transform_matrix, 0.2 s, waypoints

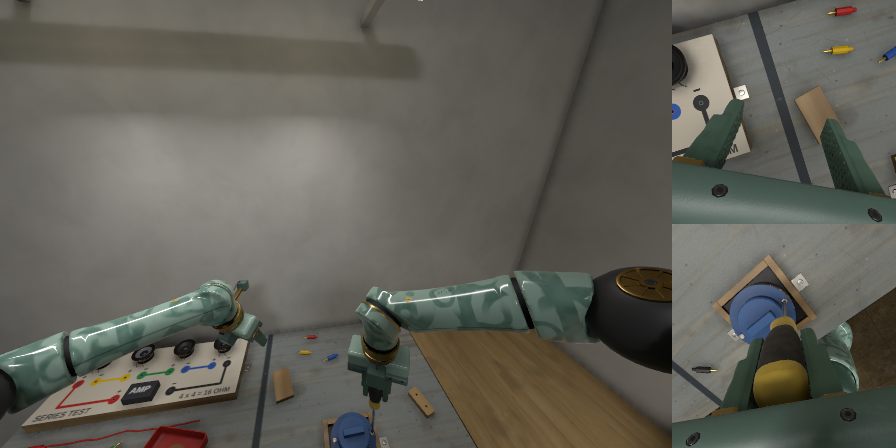R 461 -1 199, 4 -1 -100, -9 -100 0, 29. L 550 340 180, 43 -5 -90, -15 -99 -2, 66. Base. Camera 134 18 687, 92 18 -35, 20 -98 0
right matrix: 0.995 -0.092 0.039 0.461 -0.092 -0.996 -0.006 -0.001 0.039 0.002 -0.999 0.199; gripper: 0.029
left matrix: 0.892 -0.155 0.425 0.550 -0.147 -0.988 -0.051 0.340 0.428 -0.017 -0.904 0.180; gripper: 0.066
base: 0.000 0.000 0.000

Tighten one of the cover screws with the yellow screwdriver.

right matrix: 0.814 -0.580 0.039 0.462 -0.580 -0.815 -0.016 0.000 0.041 -0.009 -0.999 0.197; gripper: 0.000
left matrix: 0.892 -0.155 0.425 0.551 -0.147 -0.988 -0.052 0.340 0.427 -0.016 -0.904 0.180
